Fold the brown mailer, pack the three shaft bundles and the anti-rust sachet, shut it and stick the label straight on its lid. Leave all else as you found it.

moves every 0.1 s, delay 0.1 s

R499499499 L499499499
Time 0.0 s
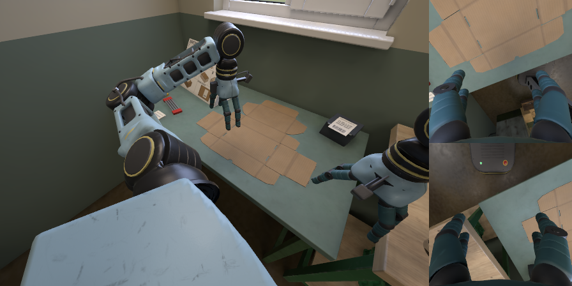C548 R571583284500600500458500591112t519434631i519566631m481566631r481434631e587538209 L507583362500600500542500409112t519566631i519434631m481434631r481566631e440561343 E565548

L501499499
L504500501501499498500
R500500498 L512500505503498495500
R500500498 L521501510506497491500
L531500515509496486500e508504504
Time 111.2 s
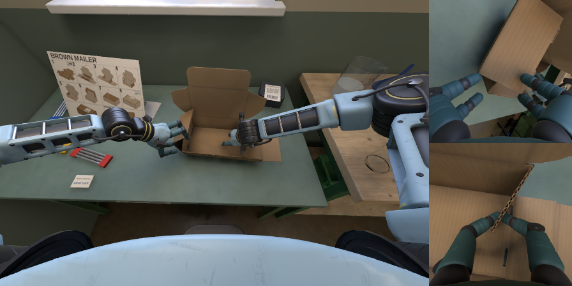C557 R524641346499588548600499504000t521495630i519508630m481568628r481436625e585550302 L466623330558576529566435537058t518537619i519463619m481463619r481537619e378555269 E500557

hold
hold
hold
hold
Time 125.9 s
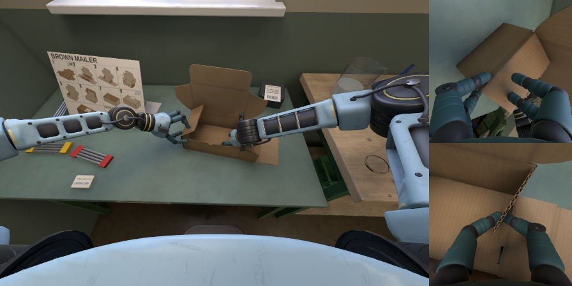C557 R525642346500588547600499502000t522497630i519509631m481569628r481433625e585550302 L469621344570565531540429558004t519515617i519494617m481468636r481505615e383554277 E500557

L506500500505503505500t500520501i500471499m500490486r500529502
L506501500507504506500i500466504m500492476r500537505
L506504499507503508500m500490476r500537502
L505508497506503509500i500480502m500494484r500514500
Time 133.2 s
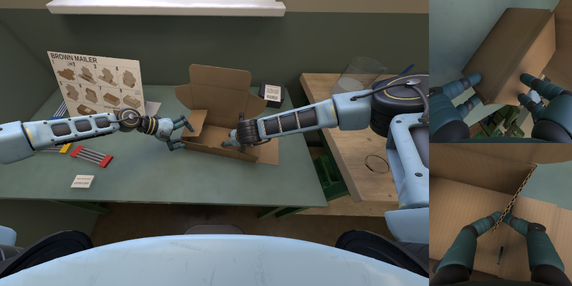C557 R524641346500588547600499503000t522496630i519509631m481569628r481433625e585550302 L472627343570568521553430548058t519536619i519463619m481462619r481537619e386556282 E500557

L506497506501496512500t500501500m500502499
hold
hold
Lm500502500
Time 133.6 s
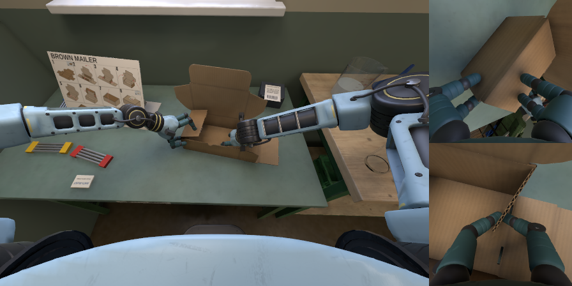C557 R524641346500588547600499503000t522496630i519509631m481569628r481433625e585550302 L473627344562574525558435549058t519537619i519463619m481463619r481537619e389550285 E500557

L501501501500500501500i500502500m500502500
hold
hold
hold
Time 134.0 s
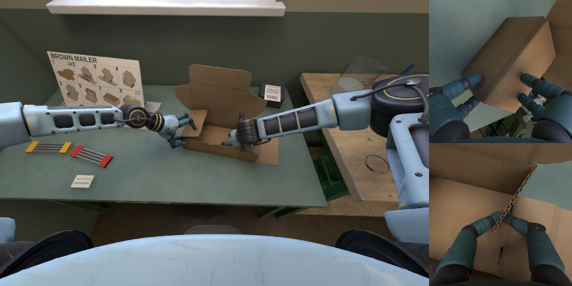C557 R524641346500588547600499503000t522496630i519509631m481569628r481433625e585550302 L472627344562574525558435549057t519537619i519464619m481463619r481537619e389549285 E500557

L503502500499500506500m500502500e507494507
L505503500499501513500r500500501e512490512
L506504500498501518500e518487517
L506505500499501520500e519489517
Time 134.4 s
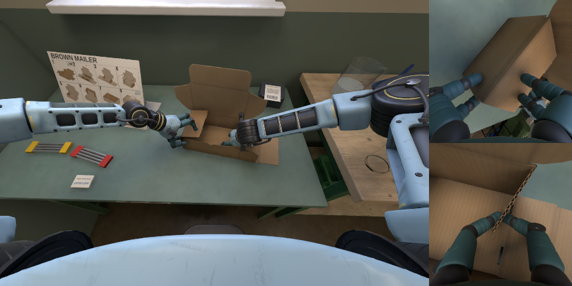C557 R524642346500588547600499503000t522496630i519509631m481569628r481433625e585550302 L473628344554581523565442549057t519537619i519464619m481464619r481537619e392547288 E500557

L506506501499501520500t500499500
L505506501499501519500i500500501
L504504501499501514500
Lr500500499
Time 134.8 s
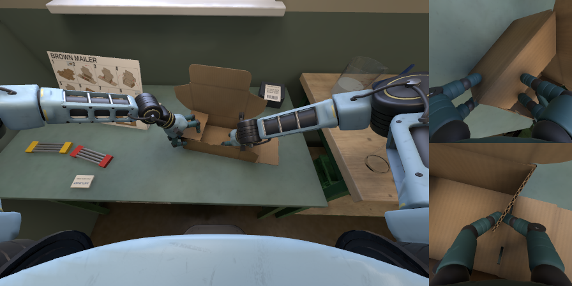C557 R524641346500588547600499503000t522496630i519509631m481569628r481433625e585550302 L474629344537590522576457549057t519536619i519464619m481464619r481537620e398543293 E500557

L502502500499500504500i500499500
hold
hold
Li500500499
